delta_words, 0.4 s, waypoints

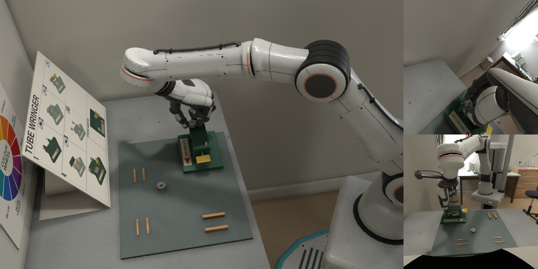R -48 821 856, 0 100 1, 89 0 46, 15, tips 21 49 176, 34 83 178, 8 86 177, -14 61 79, -31 60 72. Base. Camera 934, -1 72 70, 100 2 0

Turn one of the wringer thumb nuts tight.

R away 1 tipnear 1 cw 27 close 14t502523492i497488495m500488495r500500500l501499500 B500500500
